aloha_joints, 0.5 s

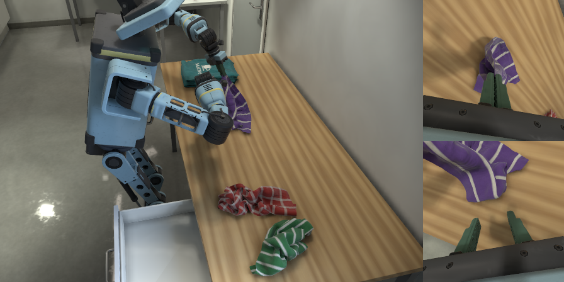R joints 84 27 -86 122 54 -80 65, 384 -11 944, 27 28 -92, 50 -86 -11, 49. L joints 106 53 -96 121 -110 71 -73, 474 203 1010, 37 -12 -92, 53 -79 31, 2. Torso joints 486. Base. Camera 98 -1361 1893, 15 75 -64, 98 -20 0
[1.849, 0.927, -1.675, 2.107, -1.924, 1.238, -1.268, 0.02, 1.465, 0.472, -1.504, 2.135, 0.943, -1.392, 1.142, 0.44, 0.486, 0.000, 0.000, 0.000]

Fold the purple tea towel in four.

[1.837, 0.932, -1.700, 2.101, -1.954, 1.271, -1.268, 0.00, 1.483, 0.305, -1.493, 1.960, 1.071, -1.532, 1.330, 0.38, 0.486, 0.000, 0.000, 0.000]
